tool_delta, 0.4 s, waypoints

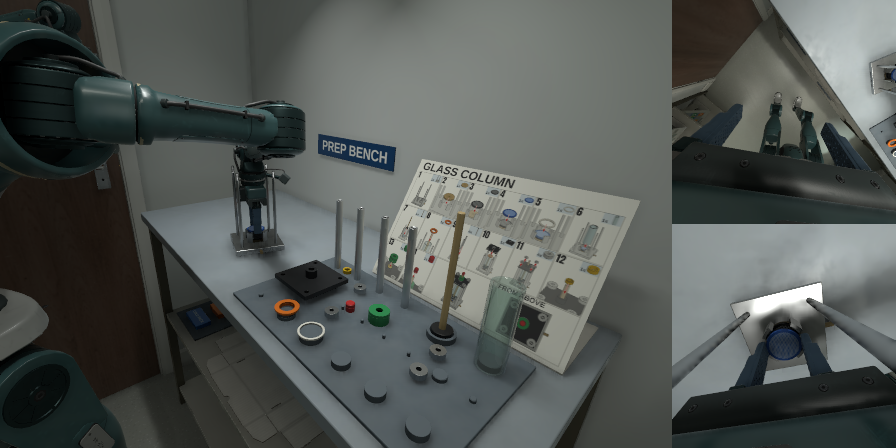R -213 354 894, 0 100 0, 38 0 -92, 46. L -614 73 873, 0 100 0, 97 0 -25, 110. Base. Camera 412, 1 36 93, 100 -3 0

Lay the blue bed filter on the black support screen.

R499500503500500501490 B499500500
